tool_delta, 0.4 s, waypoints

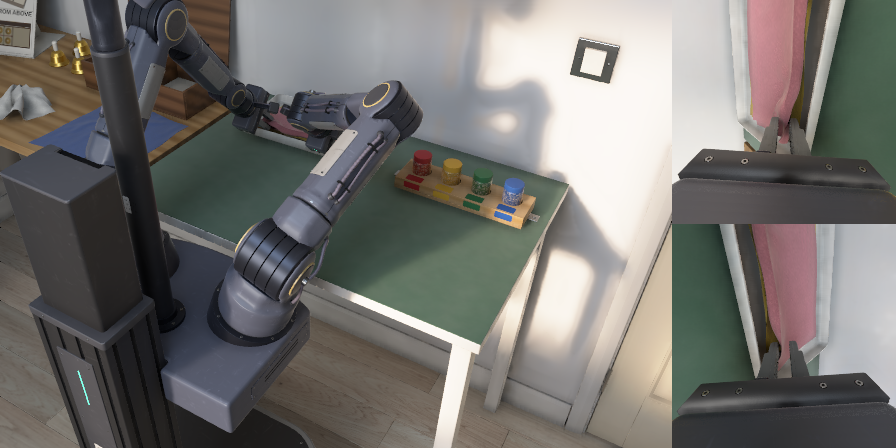R 21 875 1462, 33 70 63, 33 -71 62, 15. L -163 879 1558, 33 71 62, -33 70 -63, 15. Base. Camera 912, 1 61 79, 100 -2 0

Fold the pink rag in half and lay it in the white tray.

R501505458502500500540 L499495457499500500540 B500500500
